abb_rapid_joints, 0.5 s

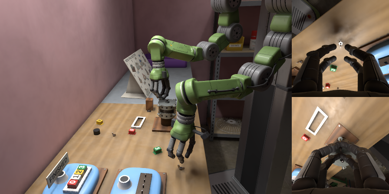R joints -12 -17 65 60 133 138 -56, 468 -88 148, -3 10 -99, -95 -30 0, 0, tips 18 -6 145, 18 5 145, -18 3 146, -18 -5 145. L joints 14 -6 45 58 147 116 -15, 508 281 62, 6 -8 -99, 80 60 0, 20, tips 18 18 147, 18 -18 147, -18 -18 146, -18 18 146. Torso joints 803. Base. Camera 768 906 563, -20 -91 -37, -97 23 -4
T_ROB_R: MoveAbsJ [-12.3,-16.6,64.6,59.6,133.4,138.3,-56.0], vmax, fine, tool0;
T_ROB_R: g_MoveTo 0.0;
T_ROB_R: Set_thumb [17.9,-5.7,144.9];
T_ROB_R: Set_index [18.4,5.3,144.9];
T_ROB_R: Set_middle [-18.4,3.2,145.7];
T_ROB_R: Set_ring [-18.4,-5.1,144.6];
T_ROB_L: MoveAbsJ [14.2,-6.1,44.8,58.2,146.8,115.9,-15.2], vmax, fine, tool0;
T_ROB_L: g_MoveTo 19.6;
T_ROB_L: Set_thumb [18.5,17.9,146.6];
T_ROB_L: Set_index [18.4,-17.6,146.5];
T_ROB_L: Set_middle [-18.4,-18.2,146.4];
T_ROB_L: Set_ring [-18.4,18.3,146.1];
Set_torso [802.5];
Set_base [0.0,0.0,0.0];

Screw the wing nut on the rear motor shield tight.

T_ROB_R: MoveAbsJ [-13.7,-13.7,50.9,76.0,130.3,138.0,13.5], vmax, fine, tool0;
T_ROB_R: Set_thumb [18.1,34.5,111.0];
T_ROB_R: Set_index [18.4,-44.2,90.7];
T_ROB_R: Set_middle [-18.4,-48.8,86.7];
T_ROB_R: Set_ring [-18.4,44.9,90.8];
T_ROB_L: MoveAbsJ [14.2,-6.1,44.8,58.2,146.8,115.9,-15.3], vmax, fine, tool0;
T_ROB_L: g_MoveTo 20.2;
T_ROB_L: Set_index [18.4,-17.9,146.6];
T_ROB_L: Set_ring [-18.4,18.0,145.8];
Set_base [0.0,0.2,0.0];
